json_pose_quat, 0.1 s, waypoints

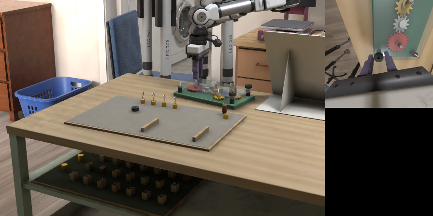R 528 -182 60, 0 -1 -100, 71 -70 1, 31. Base. Camera 2338 -992 604, -89 33 -32, 35 94 -1
{"arm": {"position": [0.528, -0.182, 0.060], "rotation": [0.003, 0.922, 0.387, -0.001], "gripper": 0.031}, "base": [0.000, 0.000, 0.000]}

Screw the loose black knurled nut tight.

{"arm": {"position": [0.527, -0.182, 0.060], "rotation": [0.001, 0.919, 0.395, -0.002], "gripper": 0.000}}
